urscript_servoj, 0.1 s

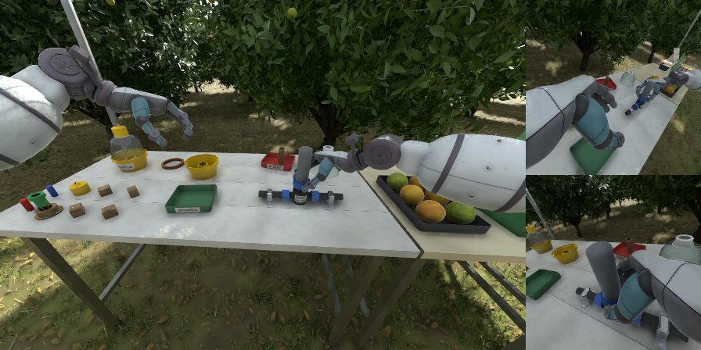R joints 126 61 -92 106 93 -35 51, 799 -154 84, -7 66 -75, 99 11 0, 49, tips 21 23 153, 34 91 155, 9 93 154. L joints 113 54 -50 87 117 -78 15, 773 234 258, -37 -57 -74, -84 54 1, 60, tips 21 -18 153, 34 -98 154, 9 -98 154. Torso joints 268. Base. Head -1 30. Camera 272 -2 421, 86 -2 -51, -3 -100 0
servoj([2.2042, 1.0709, -1.6018, 1.8524, 1.6234, -0.6035, 0.8897]) # right
rq_move(151) # right
set_thumb([0.021, 0.023, 0.153]) # right
set_index([0.034, 0.091, 0.155]) # right
set_middle([0.009, 0.093, 0.154]) # right
servoj([1.9783, 0.9498, -0.8797, 1.5194, 2.0397, -1.3622, 0.2698]) # left
rq_move(127) # left
set_thumb([0.021, -0.018, 0.153]) # left
set_index([0.034, -0.098, 0.154]) # left
set_middle([0.009, -0.098, 0.154]) # left
set_torso([0.268])
set_base([0.000, 0.000, 0.0000])
set_head([-0.0253, 0.5300])

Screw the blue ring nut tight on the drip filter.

servoj([2.1700, 1.0915, -1.5662, 1.9628, 1.2170, -0.6547, 1.3797]) # right
rq_move(182) # right
set_thumb([0.026, 0.052, 0.146]) # right
set_index([0.032, 0.076, 0.152]) # right
set_middle([0.008, 0.077, 0.150]) # right
servoj([1.9770, 0.9504, -0.8802, 1.5212, 2.0388, -1.3611, 0.2698]) # left
set_thumb([0.022, -0.017, 0.153]) # left
set_torso([0.269])
set_base([0.000, 0.000, -0.0002])
set_head([-0.0225, 0.5290])
